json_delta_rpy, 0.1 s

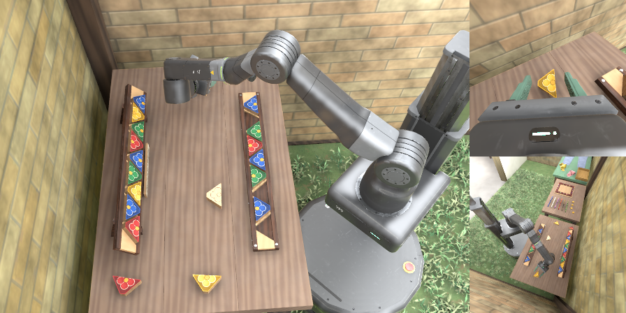R 118 -700 63, -76 -30 -58, -37 93 0, 68. Base. Camera 845 130 1264, -39 -37 -84, -68 73 0

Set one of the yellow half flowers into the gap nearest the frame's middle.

{"arm": {"position": {"x": -0.6, "y": -1.5, "z": -1.9}, "rotation": {"roll": -0.2, "pitch": 0.2, "yaw": -0.5}}}
